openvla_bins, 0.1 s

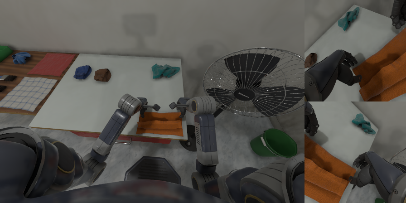R 158 61 647, -5 65 76, -3 -76 64, 40, tips 15 19 124, 21 74 126, 4 75 126, -13 75 122, -28 77 109. L -49 61 663, 3 64 76, -14 76 -63, 40, tips 15 -19 124, 21 -74 125, 4 -74 125, -12 -75 122, -28 -77 109. Base. Head 5 57. Camera 1431, 0 -54 -84

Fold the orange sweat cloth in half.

127 129 131 128 128 128 107 128 128 128 128 128 128 128 128 128 128 128 128 128 128 128 128 128 128 128 128 128 106 128 128 128 128 128 128 128 128 128 128 128 128 128 128 128 128 128 128 128 128
